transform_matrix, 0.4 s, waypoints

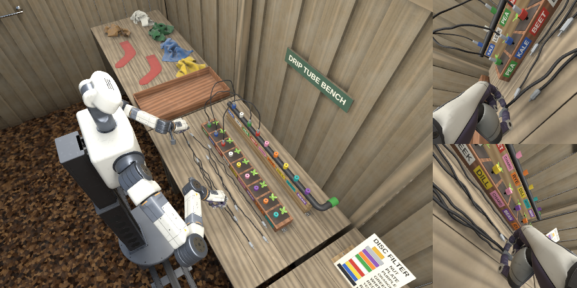R 390 -320 871, 4 -40 -91, 99 -8 8, 0, tips 17 35 105, 18 56 108, 7 43 66, -10 40 59, -21 40 53. L 424 235 874, 11 39 -92, -99 5 -10, 1, tips 18 -34 106, 19 -57 108, 7 -44 66, -10 -40 59, -21 -40 53. Base. Camera 92 -844 2204, 28 53 -80, 88 -48 -1
right matrix: 0.105 0.994 0.043 0.390 0.913 -0.079 -0.401 -0.320 -0.395 0.081 -0.915 0.871; gripper: 0.000; thumb: 0.017 0.035 0.105; index: 0.018 0.056 0.108; middle: 0.007 0.043 0.066; ring: -0.010 0.040 0.059; little: -0.021 0.040 0.053
left matrix: -0.004 -0.994 0.107 0.424 -0.921 0.045 0.387 0.235 -0.389 -0.098 -0.916 0.874; gripper: 0.001; thumb: 0.018 -0.034 0.106; index: 0.019 -0.057 0.108; middle: 0.007 -0.044 0.066; ring: -0.010 -0.040 0.059; little: -0.021 -0.040 0.053
base: 0.000 0.000 0.000

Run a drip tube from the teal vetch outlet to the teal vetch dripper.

right matrix: 0.123 0.972 0.200 0.435 0.992 -0.115 -0.052 -0.258 -0.028 0.205 -0.978 0.932; thumb: 0.019 0.047 0.100; index: 0.022 0.042 0.099; middle: 0.007 0.043 0.063; ring: -0.010 0.041 0.057; little: -0.021 0.041 0.051
left matrix: 0.088 -0.966 0.244 0.449 -0.996 -0.084 0.030 0.249 -0.008 -0.245 -0.969 0.937; gripper: 0.000; thumb: 0.019 -0.045 0.100; index: 0.021 -0.045 0.100; middle: 0.007 -0.044 0.063; ring: -0.010 -0.041 0.057; little: -0.021 -0.041 0.051
